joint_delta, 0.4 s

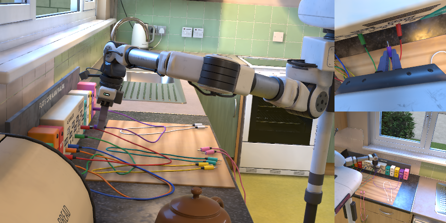R joints -40 103 90 87 84 83 -47, 840 -48 74, 18 -1 -98, -2 -100 0, 10. Torso joints 630. Base. Camera 705 1407 456, -4 -97 -22, -100 3 7

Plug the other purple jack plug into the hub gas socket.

R531488513442508495529490 B500500500
